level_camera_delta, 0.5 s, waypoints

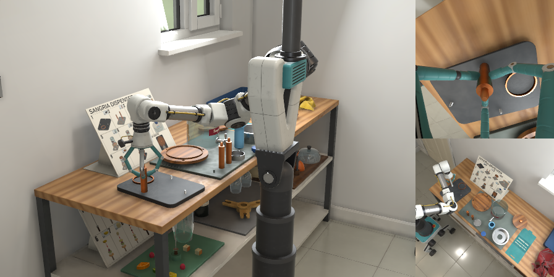R -240 793 1826, 0 100 0, -7 0 100, 19, tips 0 -15 166, 14 7 166, -14 9 167. Base. Camera 846, 0 32 95, 100 1 0

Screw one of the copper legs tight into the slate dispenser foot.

R501499500500525500485t500511494i484495491m513489491
